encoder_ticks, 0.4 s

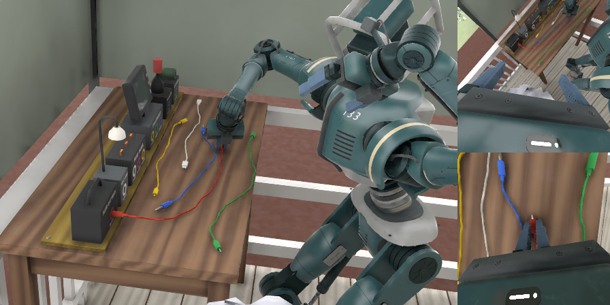R joints 87 79 -106 132 -118 102 151, 301 -409 836, -5 -50 -86, -99 12 -1, 11. L joints 21 115 27 98 -25 88 -58, 307 298 1301, 38 -63 -67, -91 -13 -39, 110. Torso joints 327. Base. Camera 812 1298 1747, -27 -84 -46, -96 26 7
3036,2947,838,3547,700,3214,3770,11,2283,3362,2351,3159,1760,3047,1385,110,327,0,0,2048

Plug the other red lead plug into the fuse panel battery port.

3047,2957,850,3563,715,3230,3769,0,2285,3361,2350,3159,1760,3047,1386,110,328,0,0,2048
